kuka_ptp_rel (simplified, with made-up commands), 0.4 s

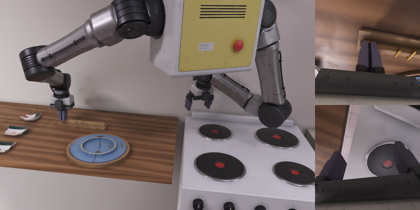R joints -15 19 -20 132 8 -99 27, 293 -194 114, 21 3 -98, 1 -100 -3, 94. L joints 48 47 -78 72 68 -63 -2, 519 379 38, 0 0 -100, -50 -87 0, 3. Torso joints 671. Base. Camera -875 561 678, 84 -39 -38, -41 -91 5

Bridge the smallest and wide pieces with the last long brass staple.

R: PTP_REL {A1 0.01, A2 -0.06, A3 -0.07, A4 -0.03, A5 -0.06, A6 0.01, A7 0.03}
L: PTP_REL {A1 -0.03, A2 3.37, A3 0.25, A4 6.56, A5 -0.81, A6 -1.63, A7 2.93}
L: GRIP(0.0)
